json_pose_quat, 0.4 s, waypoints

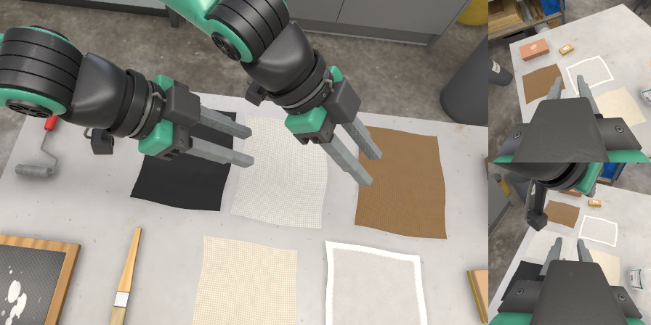R 484 156 344, 53 53 -66, 71 -71 0, 30. L 621 248 344, 71 21 -67, 28 -96 0, 30. Base. Camera 610 -6 765, -24 32 -92, 74 67 4
{"right": {"position": [0.484, 0.156, 0.344], "rotation": [0.159, -0.841, -0.350, -0.382], "gripper": 0.030}, "left": {"position": [0.621, 0.248, 0.344], "rotation": [0.059, -0.904, -0.128, -0.403], "gripper": 0.030}, "base": [0.000, 0.000, 0.000]}

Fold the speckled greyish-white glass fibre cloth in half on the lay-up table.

{"right": {"position": [0.484, 0.156, 0.238]}, "left": {"position": [0.621, 0.248, 0.238]}}
